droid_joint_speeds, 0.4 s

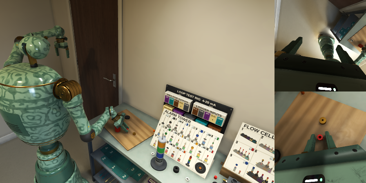R joints 1 14 -2 99 6 -104 -70, 386 -435 38, 18 -64 -75, -96 -28 1, 32. L joints 130 37 -111 71 160 -126 76, 518 287 507, 0 0 -100, 0 -100 0, 110. Torso joints 420. Base. Camera -561 -900 943, 82 34 -46, 40 -91 4

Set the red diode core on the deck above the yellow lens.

[0.00, 0.01, -0.01, -0.04, -0.01, 0.04, 0.01, 0.71, 0.00, 0.00, 0.00, 0.00, 0.00, 0.00, 0.00, 0.00, 0.000, 0.000, 0.000, 0.000]
